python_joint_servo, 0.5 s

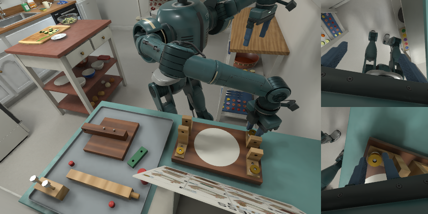R joints 104 17 -120 74 -68 69 162, 542 -97 75, 0 2 -100, 92 -38 -1, 34. L joints 125 49 -91 124 -57 98 -103, 313 163 287, 0 0 -100, 0 -100 0, 110. Torso joints 415. Base. Camera 663 -564 613, -61 36 -70, 59 80 -10
right.servo_j([1.811, 0.303, -2.096, 1.297, -1.193, 1.201, 2.825])
right.gripper.move(0.034)
left.servo_j([2.174, 0.848, -1.588, 2.162, -0.994, 1.702, -1.791])
left.gripper.move(0.110)
torso.move(0.415)
base.move(0.000, 0.000, 0.000)

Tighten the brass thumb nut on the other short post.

right.servo_j([1.778, 0.313, -2.042, 1.284, -1.231, 1.243, 2.347])
